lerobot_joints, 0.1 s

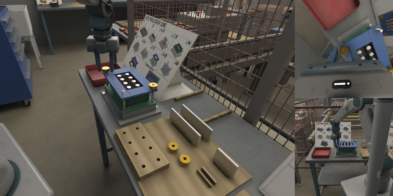R joints -11 24 6 103 -2 54 156, 533 130 119, 0 1 -100, 66 -75 -1, 39. Torso joints 505. Base. Camera 143 -404 427, 64 51 -57, 64 -76 3
{"j1.pos": -10.6, "j2.pos": 23.6, "j3.pos": 5.7, "j4.pos": 102.9, "j5.pos": -2.2, "j6.pos": 53.7, "j7.pos": 156.0, "grip.pos": 35, "t1.pos": 504.8, "forward.pos": 0.0, "left.pos": 0.0, "turn_left.pos": 0.0}

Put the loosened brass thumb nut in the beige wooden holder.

{"j1.pos": -7.0, "j2.pos": 23.9, "j3.pos": 10.3, "j4.pos": 102.7, "j5.pos": -4.6, "j6.pos": 54.2, "j7.pos": 134.6, "grip.pos": 16, "t1.pos": 504.8, "forward.pos": 0.1, "left.pos": 0.0, "turn_left.pos": 0.0}
